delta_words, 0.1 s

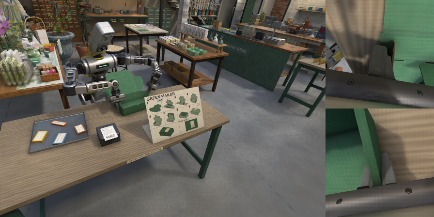R -283 783 1094, 19 94 -27, -81 0 -58, 9. L -91 777 1352, -41 89 -19, 40 -1 -92, 0. Base. Camera 806, 4 56 83, 100 -7 0

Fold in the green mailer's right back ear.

R right 1 down 11 near 3 tipnear 2 tipright 2 close 5 L right 1 up 2 near 40 tipaway 2 cw 1 tipright 10 B500500500
